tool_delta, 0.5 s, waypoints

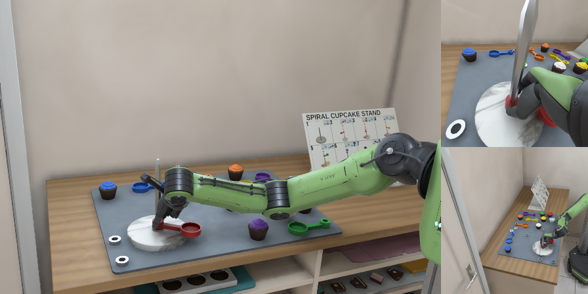R -141 617 1094, -41 91 11, 30 2 96, 15, tips 16 26 124, 15 66 125, 7 45 62, -10 43 56. Base. Camera 671, 2 34 94, 100 -5 0

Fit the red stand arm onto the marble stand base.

R500500501500500500508t500492500i501509500m500500502r500500502 B500500500
